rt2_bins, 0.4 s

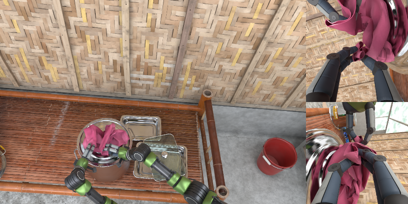R 509 581 394, 24 96 -11, 3 10 99, 0, tips 0 -2 145, 12 4 147, -12 6 148. L 513 658 398, 97 -24 -4, 5 34 -94, 0, tips 0 6 146, 12 -7 148, -12 -6 147. Camera -176 384 1783, 60 -3 -80, 4 -100 7

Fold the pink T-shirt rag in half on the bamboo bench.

0 128 127 126 128 128 128 255 128 111 138 128 143 135 128 144 135 128 128 128 128 128 128 255 128 128 128 128 128 128 128 128 128
